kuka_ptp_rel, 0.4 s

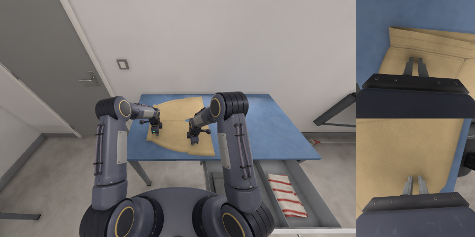R joints -21 59 -18 96 -10 31 110, 485 -109 211, 0 0 -100, -100 0 0, 15. L joints -6 62 -5 77 -23 44 110, 566 150 211, 0 0 -100, 100 -1 0, 13. Torso joints 592. Base. Camera 53 0 960, 66 -1 -75, -1 -100 0

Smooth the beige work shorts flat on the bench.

R: PTP_REL {A1 -1.16, A2 -1.07, A3 -0.59, A4 3.86, A5 0.00, A6 -2.51, A7 0.70}
L: PTP_REL {A1 0.12, A2 -1.83, A3 0.50, A4 4.60, A5 -1.78, A6 -2.21, A7 2.06}
L: GRIP(15.9)
SET_torso({t1 -0.9})
